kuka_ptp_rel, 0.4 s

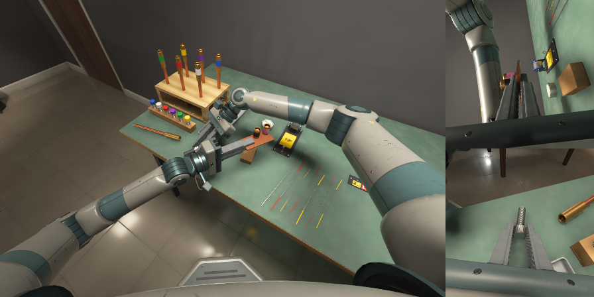R joints 70 22 -86 79 -61 61 -72, 588 71 19, -31 69 -66, 91 41 0, 23. L joints 30 28 -59 120 -145 18 -83, 519 -120 114, 39 -92 -1, -1 1 -100, 6. Torso joints 640. Camera 132 -4 579, 62 -4 -78, -6 -100 0

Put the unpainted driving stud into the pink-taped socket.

R: PTP_REL {A1 4.65, A2 0.87, A3 -0.02, A4 2.95, A5 0.03, A6 3.12, A7 4.04}
R: GRIP(0.5)
L: GRIP(0.0)
